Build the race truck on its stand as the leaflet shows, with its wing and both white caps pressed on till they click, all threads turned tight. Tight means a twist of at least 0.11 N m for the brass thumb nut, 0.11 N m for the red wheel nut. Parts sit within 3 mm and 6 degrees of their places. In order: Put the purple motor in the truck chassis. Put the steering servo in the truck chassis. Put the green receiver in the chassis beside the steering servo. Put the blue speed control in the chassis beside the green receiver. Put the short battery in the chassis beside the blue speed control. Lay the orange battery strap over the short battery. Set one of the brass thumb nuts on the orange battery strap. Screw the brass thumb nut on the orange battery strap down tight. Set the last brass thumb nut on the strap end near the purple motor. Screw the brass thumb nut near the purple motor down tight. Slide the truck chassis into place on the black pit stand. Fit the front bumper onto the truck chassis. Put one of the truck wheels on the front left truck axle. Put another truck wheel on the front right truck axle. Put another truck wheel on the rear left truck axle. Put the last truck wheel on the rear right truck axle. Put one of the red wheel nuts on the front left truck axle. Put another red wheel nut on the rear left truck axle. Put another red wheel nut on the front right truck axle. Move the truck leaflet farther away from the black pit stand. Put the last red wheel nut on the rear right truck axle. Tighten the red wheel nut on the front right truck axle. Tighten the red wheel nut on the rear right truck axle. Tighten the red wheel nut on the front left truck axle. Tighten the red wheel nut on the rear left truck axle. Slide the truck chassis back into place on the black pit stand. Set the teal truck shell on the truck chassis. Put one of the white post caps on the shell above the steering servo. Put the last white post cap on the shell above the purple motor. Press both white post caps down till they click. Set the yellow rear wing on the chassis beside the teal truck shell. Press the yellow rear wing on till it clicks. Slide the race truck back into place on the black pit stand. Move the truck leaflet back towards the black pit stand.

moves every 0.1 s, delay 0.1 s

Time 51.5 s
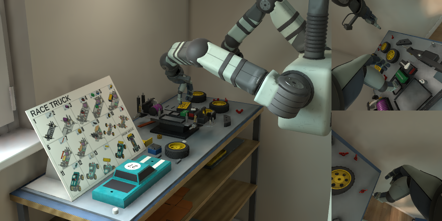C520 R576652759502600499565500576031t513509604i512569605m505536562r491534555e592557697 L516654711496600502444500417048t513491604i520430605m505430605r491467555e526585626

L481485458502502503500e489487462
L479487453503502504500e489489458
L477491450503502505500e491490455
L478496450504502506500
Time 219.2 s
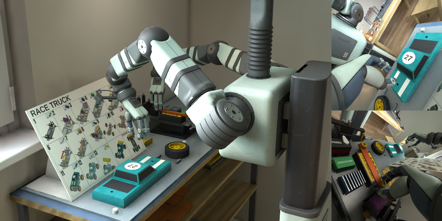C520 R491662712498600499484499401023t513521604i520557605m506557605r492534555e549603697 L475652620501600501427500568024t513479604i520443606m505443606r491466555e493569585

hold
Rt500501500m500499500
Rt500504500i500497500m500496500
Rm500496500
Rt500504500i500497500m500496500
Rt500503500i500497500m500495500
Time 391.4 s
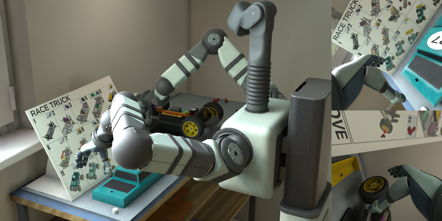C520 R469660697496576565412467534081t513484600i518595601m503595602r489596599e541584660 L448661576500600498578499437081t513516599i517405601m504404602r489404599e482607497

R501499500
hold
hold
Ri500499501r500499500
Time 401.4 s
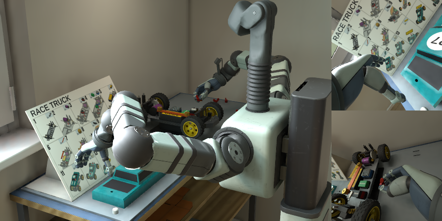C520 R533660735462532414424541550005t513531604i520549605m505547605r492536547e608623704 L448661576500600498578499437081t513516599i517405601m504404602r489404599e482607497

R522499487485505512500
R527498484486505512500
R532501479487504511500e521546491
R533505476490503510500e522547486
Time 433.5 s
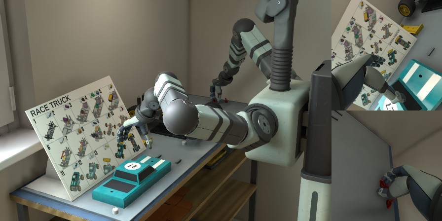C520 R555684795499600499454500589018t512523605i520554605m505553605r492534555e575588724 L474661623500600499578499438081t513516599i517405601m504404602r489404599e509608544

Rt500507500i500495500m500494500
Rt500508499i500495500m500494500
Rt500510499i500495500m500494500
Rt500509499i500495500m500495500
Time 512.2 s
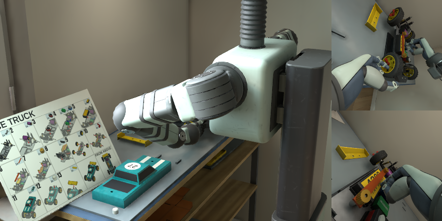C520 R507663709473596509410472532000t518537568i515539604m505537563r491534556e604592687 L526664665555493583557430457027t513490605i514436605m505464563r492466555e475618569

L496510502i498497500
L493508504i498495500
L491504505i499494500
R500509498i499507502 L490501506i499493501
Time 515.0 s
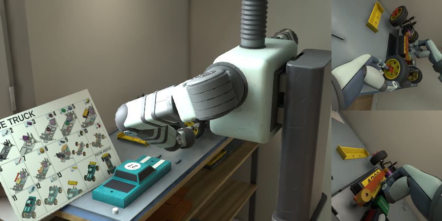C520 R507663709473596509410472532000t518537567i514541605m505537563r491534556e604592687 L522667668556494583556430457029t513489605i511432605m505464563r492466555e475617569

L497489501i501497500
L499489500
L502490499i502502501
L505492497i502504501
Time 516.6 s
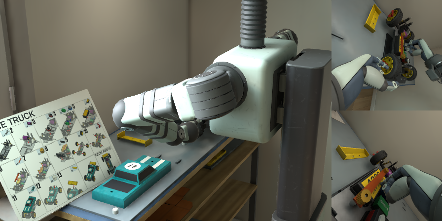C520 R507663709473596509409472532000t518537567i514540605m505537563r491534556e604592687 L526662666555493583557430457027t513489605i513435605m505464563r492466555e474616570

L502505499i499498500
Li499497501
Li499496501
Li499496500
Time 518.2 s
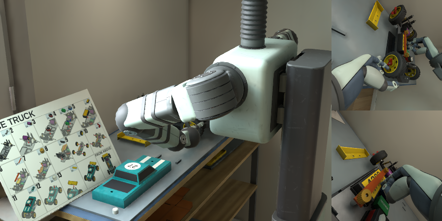C520 R507663709473596509410472532000t518537567i514541605m505537563r491534556e604592687 L526665666555493583556430457027t513489605i514436605m505464563r492466555e476618570

L498506502i497487499
L497507502i497487499
L497507502i497485499
hold
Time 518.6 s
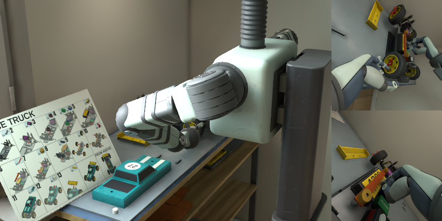C520 R507663709473596509410472532000t518537567i514541605m505537563r491534556e604592687 L526666666556492583556430456026t513489605i514437605m505464563r492466555e476618570

L498506502i496482499
Ri499508501 Li496481498
Li496479498
Li496478498
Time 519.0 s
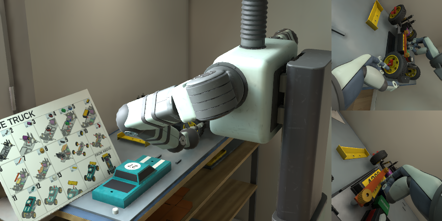C520 R507663709473596509410472532000t518537567i514541605m505537563r491534556e604592687 L526666666556492583556430456026t513489605i513438605m505464563r492466555e476619570

Ri498508501 L498504501i495477498
Ri498509501 L500502501i495476497
L501499500
L500496501i496478496
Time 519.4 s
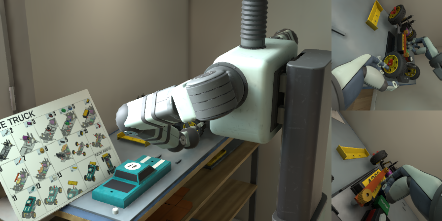C520 R507663709473596509410472532000t518537567i514542605m505537563r491534556e604592687 L527665666556493583556430456029t513489605i513433606m505464563r492466555e476618570

L497496500
L493498495
R500506499 L489501489i498489498
R500497499 L486502485i500492499
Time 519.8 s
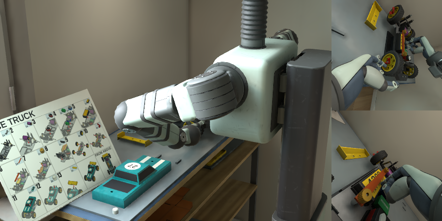C520 R507663709473596509409472532000t518537567i514542605m505537563r491534556e604592687 L527663664556493582556430456034t513489605i510423604m505464563r492466555e473616569

R500487499 L487501487i500495500
R499478499 L494499492i502508502
R501476498i500497499 Li503514502
R503485498i501495499 Li503513501
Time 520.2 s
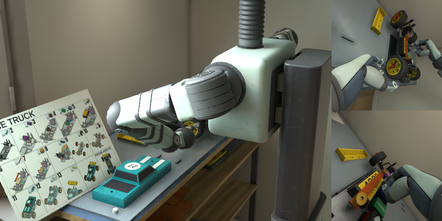C520 R506658709475596508409473532000t518537567i513546606m505537563r491534556e607590686 L522664661556493583556429456035t513490605i511422605m505464563r492466555e471616566

Ri501496499 Li501507500
Ri500499500 Li500503500
Ri500499500
hold
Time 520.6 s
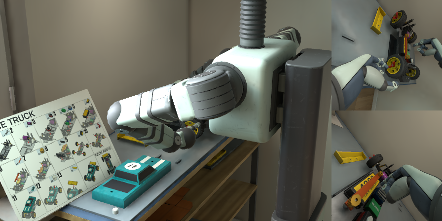C520 R507655709475596508409473532000t518537567i514541605m505537563r491534556e607589686 L523664660556493583556430456030t513489605i513431605m505464563r492466555e471616566

hold
L500500497e500503497
L500500496
hold
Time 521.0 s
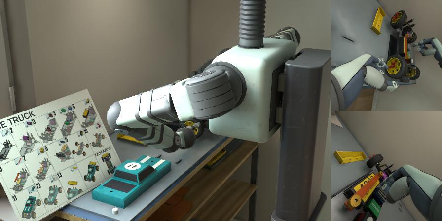C520 R507655709475596508409473532000t518537567i514540605m505537563r491534556e607589686 L523664660556493583556429456029t513489605i512432605m505464563r492466555e471616565

hold
hold
L503488497t500503500i500497500
L506477496t500507500i500494500
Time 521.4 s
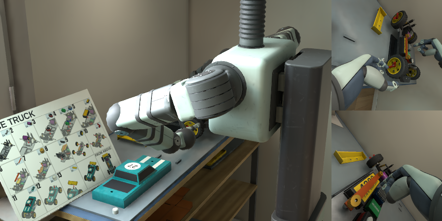C520 R507655709475596508409473532000t518537567i514540605m505537563r491534556e607589686 L523664660556493583556429456029t513489605i512432605m505464563r492466555e470615565

L509472494t500509500i500491500
L510473493t500511500i500490500
L513476492t500511500i500489500
L515479491t500508499
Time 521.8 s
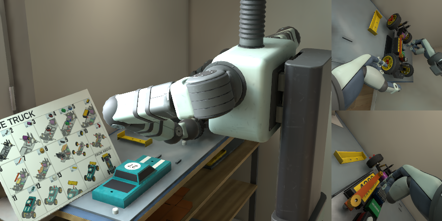C520 R507655709475596508409473532000t518537567i514540605m505537563r491534556e607589686 L526653658556493583556430456046t513501605i512420605m505464563r492466555e468610565

L518481489
L518482489
L512488492t500501500
hold
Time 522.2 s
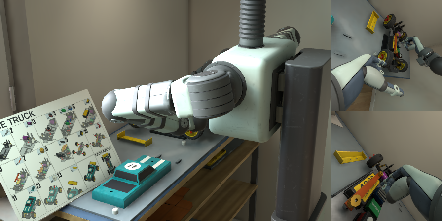C520 R507655709475596508409473532000t518537567i514540605m505537563r491534556e607589686 L533645654556493583556430456055t513507604i512415605m505464563r492466555e468608566

hold
hold
B500499500
B500493500
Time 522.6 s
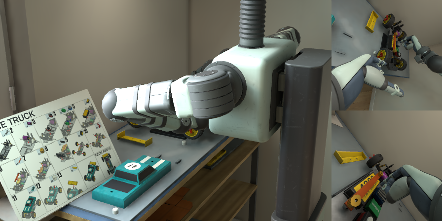C520 R507655709475596508409473532000t518537567i514540605m505537563r491534556e607589686 L533645654556493583556430456055t513507604i512415605m505464563r492466555e468607566

B500481500
B500468500
B500457499
L504501504 B499452499
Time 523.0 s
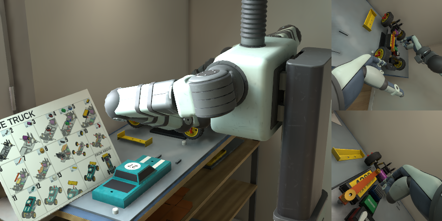C520 R509655714475596509409473531000t518537567i514540605m505537563r491534556e610589692 L536644658556492583556430456055t513507604i512415605m505464563r492466555e471608573

B499450499
B500453500
B500461500
B500471500
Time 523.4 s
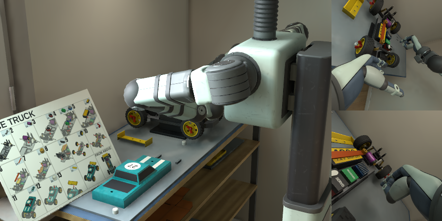C520 R522656735474596508409473532000t518537567i514540605m505537563r491534556e622589713 L549645680556493582556430456055t513507604i512415605m505464563r492466555e483608594

B500483499
hold
hold
hold
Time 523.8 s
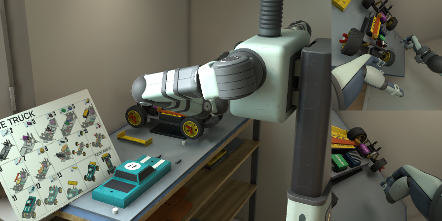C520 R525656740475596508409473532000t518537567i514540605m505537563r491534556e625589717 L551645685556493582556430456055t513507604i512415605m505464563r492466555e485607597

hold
hold
hold
hold
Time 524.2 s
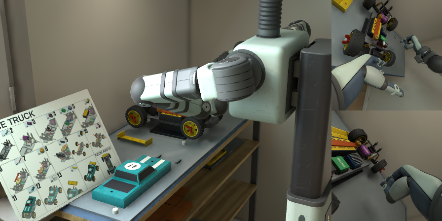C520 R525656740475596508409473532000t518537567i514540605m505537563r491534556e625589716 L551645685556493582556430456055t513507604i512415605m505464563r492466555e485608598

hold
hold
R493498487500497500500 L489495499500499501500
R486498475500494500500 L476491501500499502500
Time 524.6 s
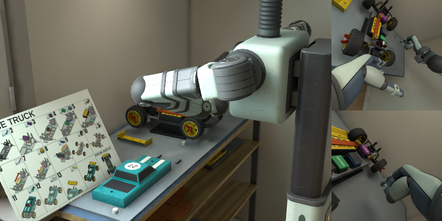C520 R524655740475596508409473532000t518537567i514540605m505537563r491534556e624589717 L551645684556493582556430456055t513507604i512415605m505464563r492466555e484607597

R479498464500489500500 L463488501501498503500
R474498457500484500500 L456487500501498504500
R472498453500482500500 L452488501501497505500
R474498455500483500500 L451490502500497506500
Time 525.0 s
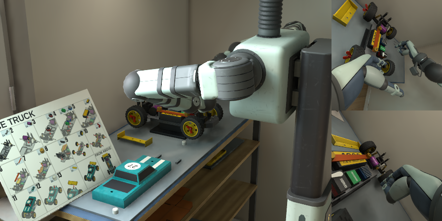C520 R515655724474596503405473515000t518537567i514540605m505537563r491534556e617591719 L535640685554495584560433457055t513507604i512415605m505464563r492466555e477598589

R479498462500487500500 L451494502500497507500
R483498469500492500500 L450496502501496507500
R491499482500496500500 L451500501501496507500
R497499492 L451503501501496507500
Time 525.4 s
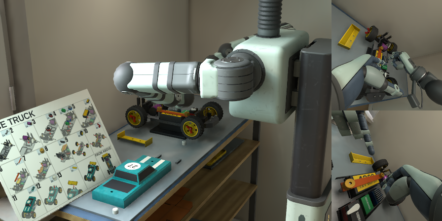C520 R507655709474596499404474499000t518537567i514540605m505537563r491534556e610593721 L514638687550499587569439460055t513507604i512415605m505464563r492466555e474592582

L451508501501496507500
L453514501501496506500
L457522501500496505500
L460528501500497504500
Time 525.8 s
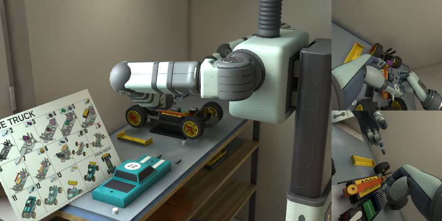C520 R506655709473596499404473499000t518537567i514540605m505537563r491534556e610593721 L493643688545503589576446463055t513507604i512415605m505464563r492466555e473594579

L464534500501498503500e505526502
L468536500501499503500e507530503
L475533500500499502500
L481526500
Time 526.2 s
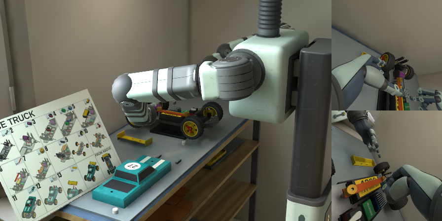C520 R506655709473596499404473499000t518537567i514540605m505537563r491534556e610593721 L478658689543505590579450465055t513507604i512415605m505464563r492466555e475605580

L490514499
hold
hold
hold
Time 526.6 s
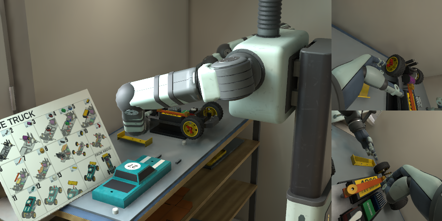C520 R506655709474596499404473499000t518537567i514540605m505537563r491534556e610592721 L475663689542505590579450466055t513507604i512415605m505464563r492466555e476607581

R500499499
hold
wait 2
R500509499501500501500 L504499505
R500518499 L507499511
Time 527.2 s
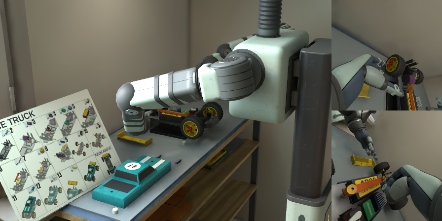C520 R506656709473596499404473498000t518537567i514540605m505537563r491534556e609593721 L475663690542505591579450466055t513507604i512415605m505464563r492466555e476607582

R501521499 L508499513
R501516499 L507500511
R501513498e497508500 L504503506500499501500
R500511498e496507500 L502507501
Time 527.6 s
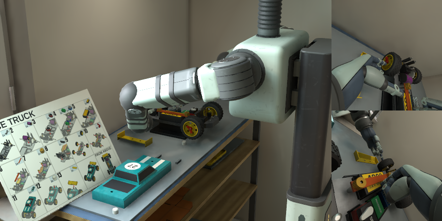C520 R506663709472596500404472499000t518537567i515539604m505537563r491534556e608596721 L478663695542505591580450466055t513507604i512415605m505464563r492466555e479609586

R501510498e496506500 L498508500
L495508501
Ri500502501 L493506504
L491504505i500497499
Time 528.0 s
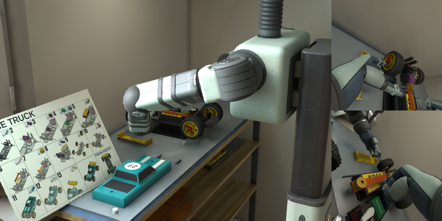C520 R506663709471596500404471499000t518537567i515538604m505537563r491534556e608596721 L476666695542505591580451466054t513507604i513418606m505464563r492466555e480612587

Ri499504501 L490500505
L490497504i500494498
L491494504i501493498
Ri499506502 L493490503501500500500i501493498
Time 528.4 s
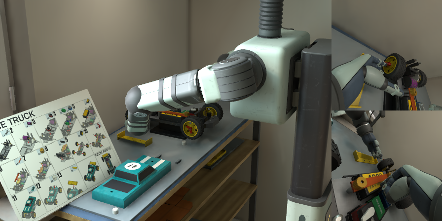C520 R506663709471596500404471499000t518537568i515538604m505537563r491534556e608596721 L474667697542506591580450466054t513507604i511418606m505464563r492466555e481612588

Ri499507502 L495488502i502493498
Ri499505502 L496487501i503494498
L499487499
Ri499505502 L501487498i505497499
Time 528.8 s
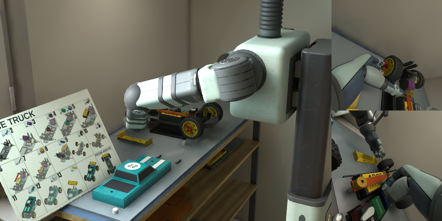C520 R506663709471596500404471499000t518537568i515538604m505537563r491534556e608596721 L473664697542506591579450466056t513507604i510413604m505464563r492466555e480610589

Ri499506502 L505488497
Ri499507502 L508492496i505500501
L511498495i502501501
L509502495i501502501
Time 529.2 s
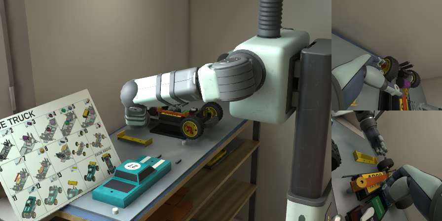C520 R506663709471596500404471499000t518537567i515538604m505537563r491534556e608596721 L475660696542505591580451466058t513507604i516410604m505464563r492466555e478607586

Ri499507502 L507506496i500504501
L506509496i500504501
Ri499508502 L504510497i498504501
L501510499i497504501
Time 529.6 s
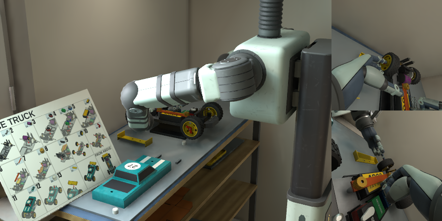C520 R506663709471596500404471499000t518537567i515539604m505537563r491534556e608596721 L478663695542505591580451466056t513507604i517413605m505464563r492466555e479609586

L498510500i496503501
L497510502i496502500
L494508503
L492505504i497498499
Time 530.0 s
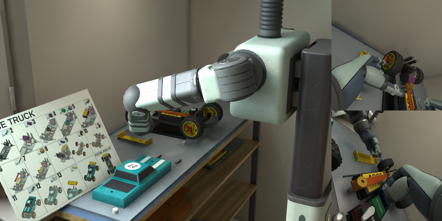C520 R506663709471596500404471499000t518537567i515539604m505537563r491534556e608596721 L477666695542505591580451466053t513507604i514419606m505464563r492466555e480612588

L490501504i497496499
Ri498508502 L489498504i498494498
L490495504i499493498
L491492504i500493498
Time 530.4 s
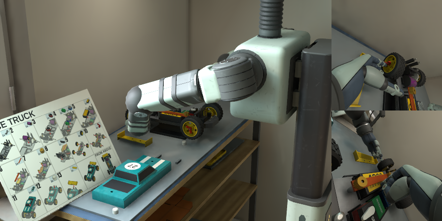C520 R506663709471596500404471499000t518537567i515539604m505537563r491534556e608596721 L474666697542505591580450466053t513507604i510419606m505464563r492466555e481612589

L493489503i502492498
L496487501i503493498
Ri498509502 L498487499i504495499
L500487498i505496499
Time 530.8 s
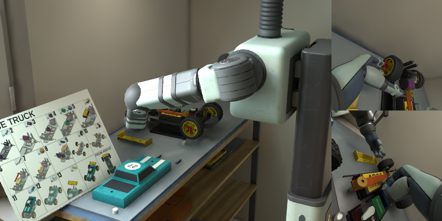C520 R506663709471596500404471499000t518537567i515539604m505537563r491534556e608596721 L473663697542505591579450466056t513507604i509413604m505464563r492466555e480610589

L503488497i506497500
L505490496i507499501
L506492496i508501501
L506495496i507504502
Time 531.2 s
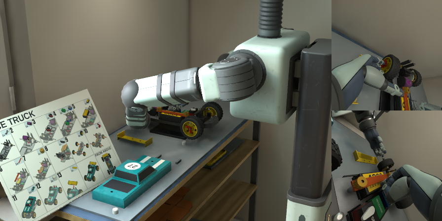C520 R506663709471596500404471499000t518537567i515539604m505537563r491534556e608596721 L476661696542506591579449466059t513507604i511408602m505464563r492466555e478607587

Ri498510502 L506500497i507506503
L506503497i506509504
L505506497i505511504
L504508498i502513504
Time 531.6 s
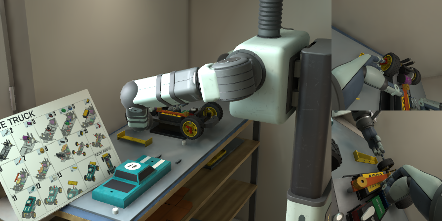C520 R506663709471596500404471499000t518537567i515539604m505537563r491534556e608596721 L478662695542505591580450466056t513507604i517413605m505464563r492466555e479608586

Ri498510502 L499511499i498503501
Ri498510502 L496511501i496498500
Ri498511502 L494508503
Ri498511502 L492505504
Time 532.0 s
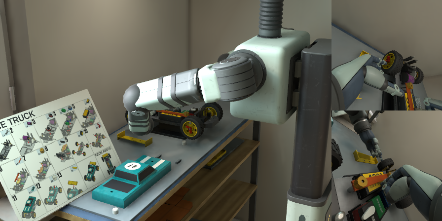C520 R506663709471596500404471499000t518537567i515540604m505537563r491534556e608596721 L477666696542505591580451466055t513507604i514416606m505464563r492466555e480611588

L491502504i499498499
Ri498512502 L490500504
Ri498512502 L491497505i500493498
Ri498512502 L491493504i501490497
